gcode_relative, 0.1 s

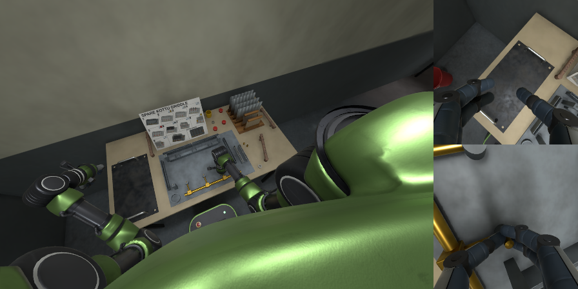R 396 -176 43, 29 -6 -96, 94 -17 29, 0, tips 0 -9 143, 12 1 143, -12 12 146. L 481 414 356, 32 30 -90, 57 -82 -7, 30, tips 0 24 146, 12 -23 147, -12 -23 147. Base. Camera 92 -25 1003, 44 -19 -88, -39 -92 0

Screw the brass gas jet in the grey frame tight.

T1 G91 G1 X0.8 Y-0.4 Z0.4 A0.2 B0.3 C-11.5 S0.0
T2 G91 G1 X0.0 Y0.0 Z0.0 A0.0 B0.0 C0.0 S30.0
